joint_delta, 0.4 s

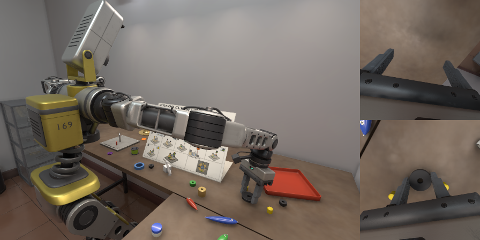R joints 105 88 -124 77 -82 81 -161, 311 -577 19, -15 9 -99, 53 85 0, 46. L joints 126 85 -122 90 -87 94 -160, 380 513 146, 0 0 -100, -26 97 0, 110. Torso joints 365. Base. Camera -273 -723 453, 75 60 -28, 63 -78 1

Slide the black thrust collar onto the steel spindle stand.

R535550565642456585617490 B500500500
